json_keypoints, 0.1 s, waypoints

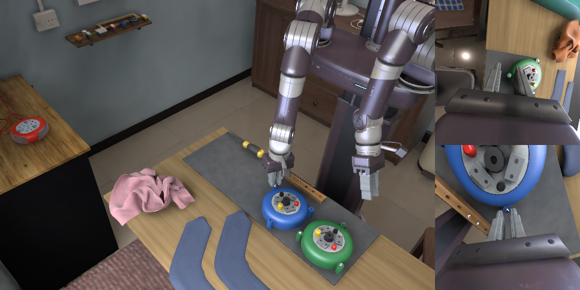R 420 -11 65, -1 0 -100, 90 -43 -1, 16. L 329 267 168, 26 45 -85, 96 -6 26, 29. Base. Camera 1125 474 976, -50 -55 -67, -74 67 0
{"right": {"points": [421.0, -10.1, 185.2, 403.5, -3.0, 65.3, 435.8, -18.2, 65.1]}, "left": {"points": [297.8, 212.9, 269.9, 352.6, 266.0, 174.1, 305.0, 268.8, 161.1]}, "base": [0.0, 0.0, 0.000]}

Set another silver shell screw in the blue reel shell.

{"right": {"points": [412.7, -15.9, 205.2, 396.3, -12.3, 85.1, 429.6, -23.7, 85.3]}, "left": {"points": [297.7, 212.5, 270.2, 352.5, 265.6, 174.3, 304.8, 268.3, 161.3]}, "base": [0.7, -0.1, 0.000]}
